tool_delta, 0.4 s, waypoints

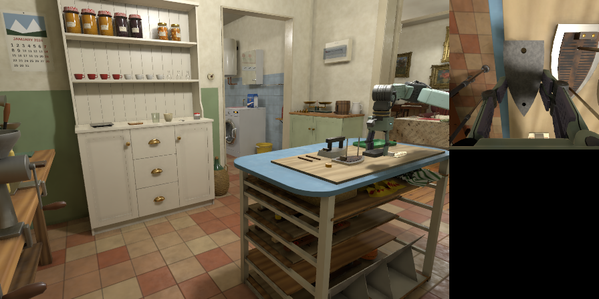R 662 266 1101, 0 100 1, -51 0 86, 55. Base. Camera 1129, -1 22 98, 100 3 0

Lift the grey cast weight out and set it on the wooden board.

R500500550500501500491 B500500500
